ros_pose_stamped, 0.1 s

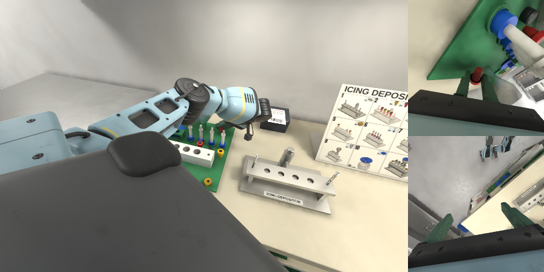R 349 -314 1305, 0 0 -100, 0 100 0, 110. L 565 451 925, -25 70 -67, -75 30 59, 25. Base. Head 48 43. Camera 115 62 1409, 49 55 -68, 75 -67 0
right_pose: {position: {x: 0.3488, y: -0.3140, z: 1.3045}, orientation: {x: 0.000, y: -1.000, z: -0.002, w: 0.000}}
right_gripper: {position: 0.1100}
left_pose: {position: {x: 0.5651, y: 0.4509, z: 0.9249}, orientation: {x: -0.432, y: 0.805, z: 0.402, w: 0.064}}
left_gripper: {position: 0.0250}
base: {forward: 0.0000, left: 0.0000, turn_left: 0.000}
head: {pan: 0.842, tilt: 0.744}

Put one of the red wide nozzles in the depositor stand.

right_pose: {position: {x: 0.3488, y: -0.3139, z: 1.3045}, orientation: {x: 0.000, y: -1.000, z: -0.002, w: 0.000}}
left_pose: {position: {x: 0.5658, y: 0.4489, z: 0.9250}, orientation: {x: -0.495, y: 0.771, z: 0.389, w: 0.094}}
left_gripper: {position: 0.0139}
base: {forward: -0.0001, left: 0.0000, turn_left: 0.000}
head: {pan: 0.841, tilt: 0.745}
